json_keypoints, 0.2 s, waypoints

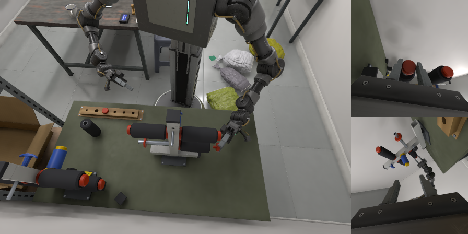R 359 -164 161, 33 94 10, -36 22 -91, 52. L 497 386 160, 95 -28 14, -16 -5 99, 36. Base. Camera 773 283 884, -42 -17 -89, -38 93 0
{"right": {"points": [320.3, -277.3, 149.9, 372.3, -172.3, 194.3, 346.6, -156.6, 128.6]}, "left": {"points": [383.3, 420.2, 142.4, 492.5, 384.8, 187.3, 501.7, 387.5, 131.9]}, "base": [0.0, 0.0, 0.000]}

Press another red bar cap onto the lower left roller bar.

{"right": {"points": [320.0, -277.3, 150.1, 372.1, -172.4, 194.7, 346.3, -156.6, 128.5]}, "left": {"points": [383.5, 420.1, 142.6, 493.6, 384.9, 182.4, 501.1, 387.3, 136.5]}}
